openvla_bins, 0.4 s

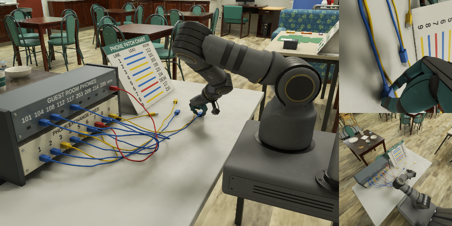R 122 1 1214, 23 58 78, -91 -16 38, 4, tips 13 28 104, 13 52 105, 5 37 58. Base. Camera 1312, 0 -92 -39

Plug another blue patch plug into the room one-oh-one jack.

127 123 125 128 126 127 0 128 128 128 128 128 128 128 128 126 128 128 128
